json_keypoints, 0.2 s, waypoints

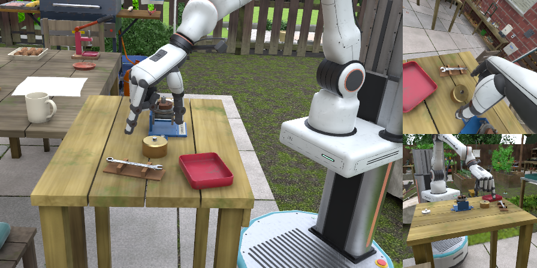R 693 -56 86, 2 0 -100, 100 2 2, 84, tips 21 -5 177, 21 138 179, 9 61 106, -14 57 94, -30 56 85. Base. Camera 1139 784 477, -53 -75 -40, -83 55 6
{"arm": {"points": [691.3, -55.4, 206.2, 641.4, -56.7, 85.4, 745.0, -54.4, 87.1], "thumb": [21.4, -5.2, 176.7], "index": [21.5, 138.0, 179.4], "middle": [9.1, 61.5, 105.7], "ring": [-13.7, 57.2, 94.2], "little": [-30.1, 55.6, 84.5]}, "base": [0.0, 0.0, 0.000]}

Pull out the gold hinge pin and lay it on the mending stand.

{"arm": {"points": [688.8, -59.3, 216.3, 644.9, -60.6, 95.6, 735.9, -58.8, 96.9], "thumb": [21.4, 5.8, 176.8], "index": [21.5, 131.0, 178.4], "middle": [9.0, 61.1, 105.9], "ring": [-13.8, 57.4, 93.7], "little": [-30.7, 56.9, 83.3]}, "base": [0.1, 0.2, 0.000]}
